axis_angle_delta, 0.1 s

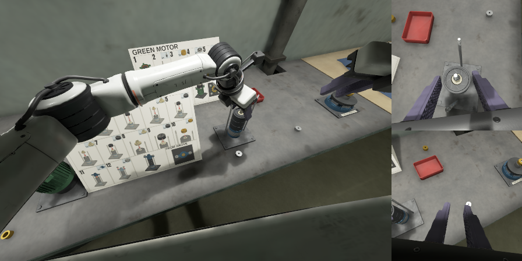R 409 -446 282, 52 -23 -82, -41 -91 -1, 28. L 496 -240 152, 22 -46 -86, -90 -44 0, 63. Base. Camera 144 -12 529, 60 -10 -79, -16 -99 0

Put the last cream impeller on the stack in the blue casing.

right position: 0.0 0.0 0.0
left position: -0.3 0.8 3.9; rotation: 0.95 0.22 0.22 0.1
base: 0.0 0.0 0.0
